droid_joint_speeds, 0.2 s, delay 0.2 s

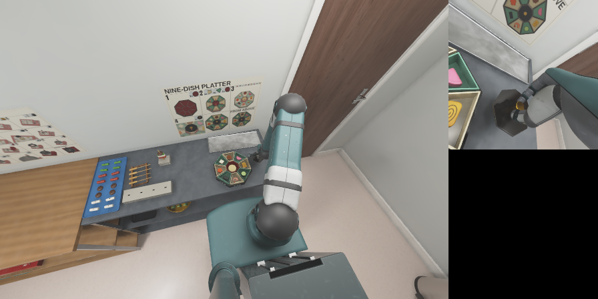R joints 24 62 114 -33 -2, 508 -189 92, -2 -2 -100, 92 -39 -1, 7, tips 15 30 124, 16 59 125, 7 45 63. Torso joints 865. Base. Camera 10 158 986, 55 -11 -83, -20 -98 0

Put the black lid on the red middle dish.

[-0.55, -0.06, 0.10, 0.26, 0.01, 1.00, 0.000, 0.000, 0.000, 0.000, 0.000, 0.000, 0.000, 0.000, 0.000, 0.000, 0.000, 0.000, 0.00]
